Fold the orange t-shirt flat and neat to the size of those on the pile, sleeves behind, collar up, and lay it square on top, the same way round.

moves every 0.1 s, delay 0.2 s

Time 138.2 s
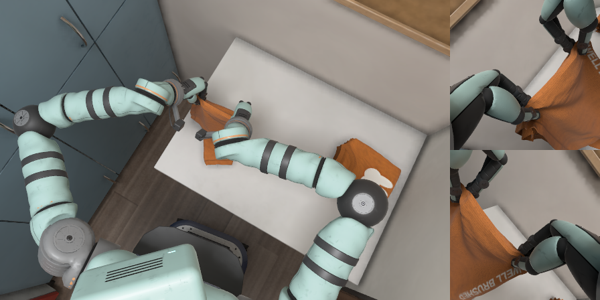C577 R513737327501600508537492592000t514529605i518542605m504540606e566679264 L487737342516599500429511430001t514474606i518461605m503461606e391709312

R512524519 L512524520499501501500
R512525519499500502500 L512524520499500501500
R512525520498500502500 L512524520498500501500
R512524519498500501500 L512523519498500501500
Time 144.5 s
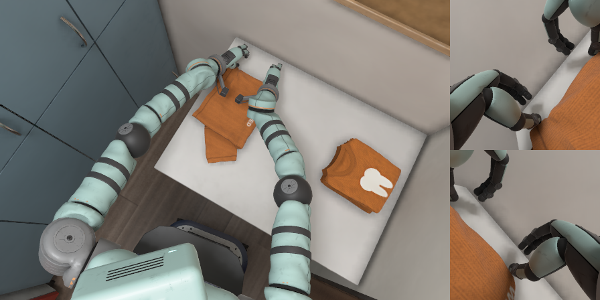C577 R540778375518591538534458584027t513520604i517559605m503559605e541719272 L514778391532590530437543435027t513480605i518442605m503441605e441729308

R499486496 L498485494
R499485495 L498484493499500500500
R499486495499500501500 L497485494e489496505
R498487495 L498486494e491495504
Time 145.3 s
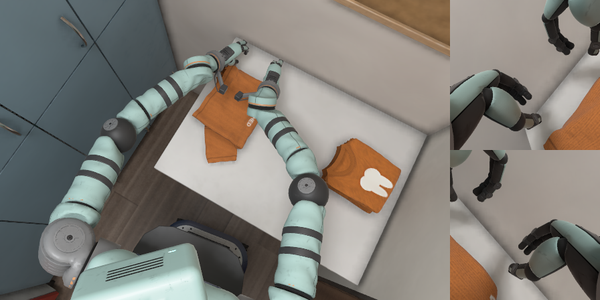C577 R539769374518591537534459585027t513520604i517559605m503559605e549712272 L513769389531590529437543435027t513480605i518442605m503441605e432728311

hold
R499499498
R491503494498498500500 L500497497
R472514485494493500500
R445526473490486500500e495520497
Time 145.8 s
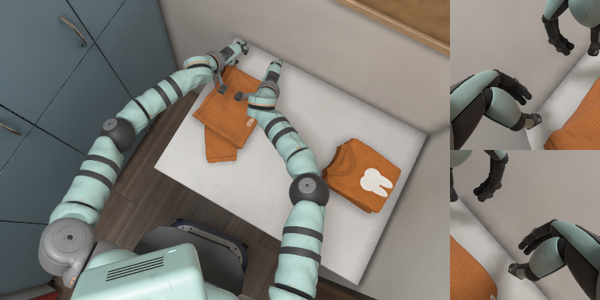C577 R538770373517592536533460586027t513520604i517559605m503559605e549712272 L513769389532590529437543435027t513480605i518442605m503441605e431728311

R421529461487479501500e494532493
R411519452487475502500e494536490
R425504451488475503500e497539486
R448491456489476503500e500541482
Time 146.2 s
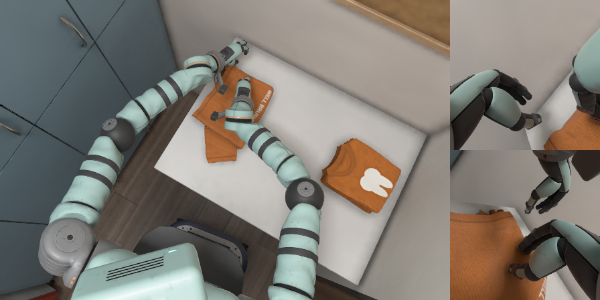C577 R506782357507597523507477597027t513520604i517559605m503559605e547724269 L513769389532590529437543435027t513480605i518442605m503441605e431728311

R469480464492476503500e500540478
R488472472497477503500e500538476
R505468478501480502500e500535475
R518472484504485501500e500530477
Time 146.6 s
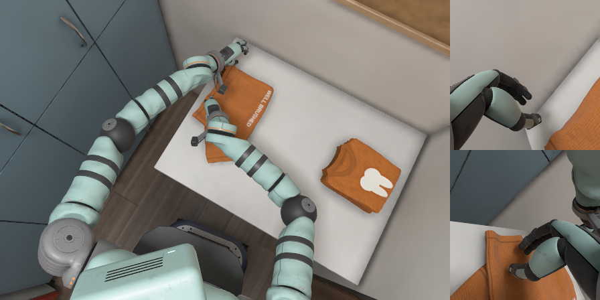C577 R489774341497599512472487595027t513520604i517559605m503559605e548741260 L513769389532590529437543435027t513480605i518442605m503441605e432728311

R524478488505489500500e500524480
R523484491504492499500e499516485
R515491495503496498500e499509492
R506496498e499503498
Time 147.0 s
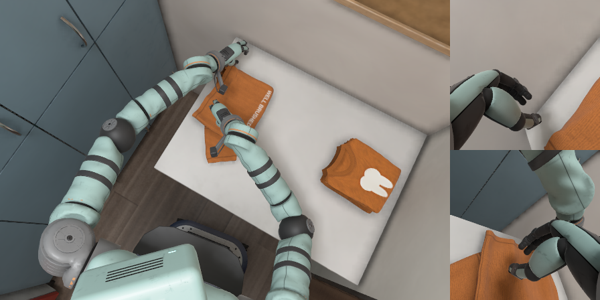C577 R498764336494598518455482588027t513520604i517559605m503559605e548752250 L513769389532590529437543435027t513480605i518442605m503441605e432728311

hold
R500498499500500500500
hold
hold
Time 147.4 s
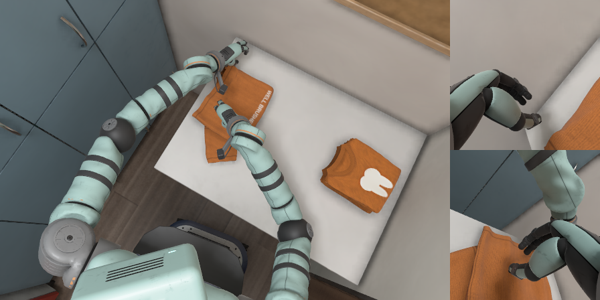C577 R500764336495598519454481587027t513520604i517559605m503559605e548753250 L513769389532590529437543435027t513480605i518442605m503441605e432728311

R499499499 L498498498 B500500499
R497499499500499500500 L495498498500499500500 B501501497
R495498498 L493498497 B502501495
R493499498500499500500 L490499497500499500500 B502502493
R492499498500498500500 L488499498500498500500 B502502490
R490498497500497500500 L486497498500497500500 B503502488
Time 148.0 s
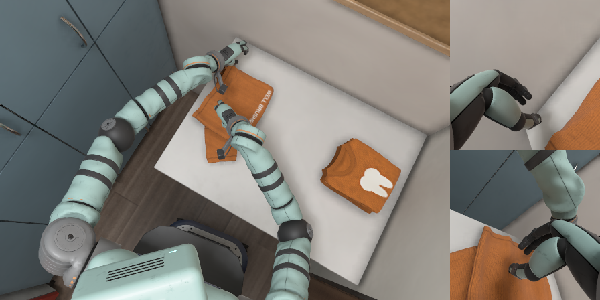C577 R499764336495598519454481587027t513520604i517559605m503559605e547753250 L513769389531590529437543435027t513480605i518442605m503441605e429729312

R489498497500497500500 L484498497500497500500 B504503487
R488498497500497500500 L483499497500497500500 B504503485
R487498498500497500500 L480499498500497500500 B504503483
R486498497500496500500 L479498497500496500500 B505504482
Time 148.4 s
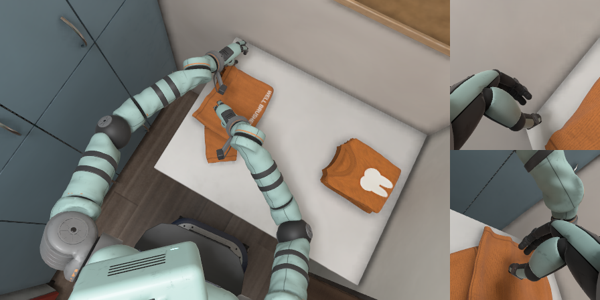C577 R499764336495598519454481587027t513520604i517559605m503559605e547753249 L513769388531590529438543435027t513480605i518442605m503441605e426732315

R484498496500496500500 L477498497500496500500 B505504480
R483499496500496500500 L475499498500496500500 B506504479
R483499496500495501500 L475499497500496500500 B506505478
R483499497500495501500 L475498498500496500500 B506505478
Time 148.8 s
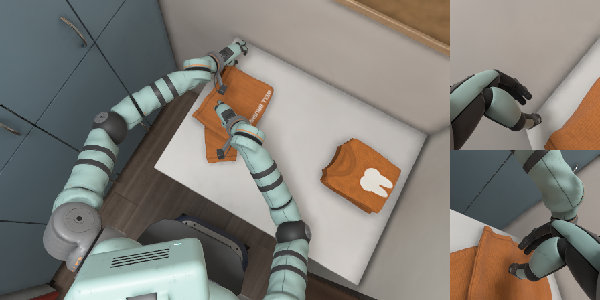C577 R499764336496598518454482587027t513520604i517559605m503559605e546752249 L513769388531590529438543435027t513480605i518442605m503441605e423736319

R482498496500496500500 L474498498500495500500 B506505477
R482498495501496500500 L474499497500495500500 B506505477
R482498496501495500500 L473499497500496500500 B506505477
R481498496500495500500 L473498498500496501500 B506504477
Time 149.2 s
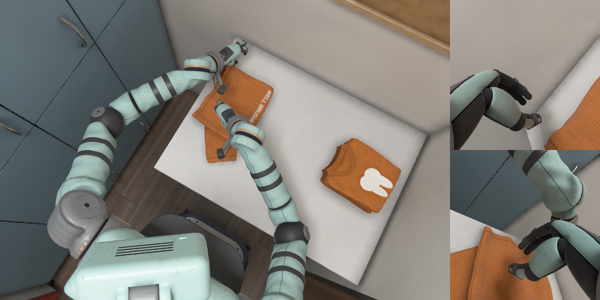C577 R499764336495598519454481587027t513520604i517559605m503559605e545752248 L513769388532590529438543434027t513480605i518442605m503441605e420739324

R482498496500495500500 L474499498500495501500 B506504477
R484498496500496500500 L475498497500495500500 B506505478
R483498496500496500500 L476498497500496500500 B506505479
R483499496500496500500 L476498498500496500500 B506504479
